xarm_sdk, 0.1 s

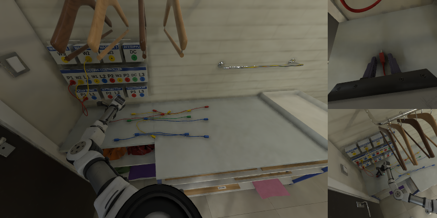R 818 375 17, -7 70 -71, 99 11 1, 32. Base. Camera 253 -9 608, 74 -8 -67, -11 -99 0
arm.set_servo_cartesian([818.1, 375.1, 17.4, 179.6, -44.6, 96.4])
arm.set_gripper_position(248)
base.move(0.0, 0.0, 0.0)

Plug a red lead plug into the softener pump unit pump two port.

arm.set_servo_cartesian([818.2, 376.0, 18.3, 179.6, -44.6, 96.4])
arm.set_gripper_position(1)
